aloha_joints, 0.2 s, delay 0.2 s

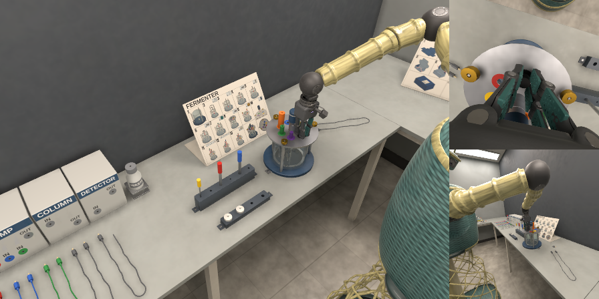R joints 109 38 62 116 -85 -69 74, 661 -102 204, 4 -1 -100, 2 100 0, 15. Torso joints 724. Base. Camera -34 775 1112, 60 -42 -68, -59 -80 -3
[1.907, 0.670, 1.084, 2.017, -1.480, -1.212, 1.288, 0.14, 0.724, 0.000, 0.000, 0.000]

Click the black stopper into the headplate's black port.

[1.896, 0.664, 1.073, 2.013, -1.489, -1.199, 1.290, 0.00, 0.724, 0.000, 0.000, 0.000]
